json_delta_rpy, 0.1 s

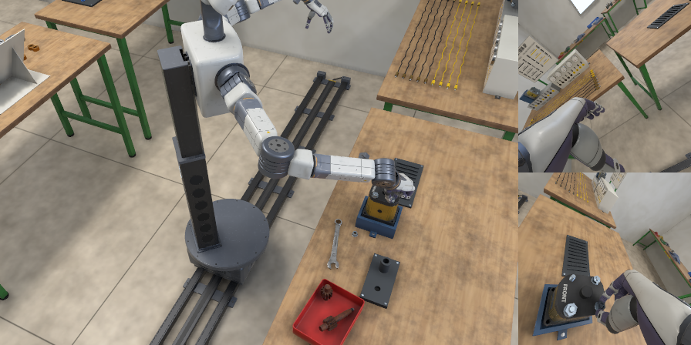R 477 -636 184, -1 0 -100, 97 26 -1, 4, tips 14 33 124, 17 60 126, 6 44 63, -10 42 56, -22 41 51. L 646 425 217, 0 0 -100, -76 65 0, 96, tips 15 10 123, 21 -103 125, 4 -104 126, -13 -104 122, -29 -103 103. Base. Camera -217 -1457 1372, 19 66 -73, 95 -30 -3

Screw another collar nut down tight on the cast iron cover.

{"right": {"position": {"x": -0.4, "y": 0.5, "z": -0.1}, "rotation": {"roll": 0.1, "pitch": -0.1, "yaw": -7.0}, "grip": 0.00}}
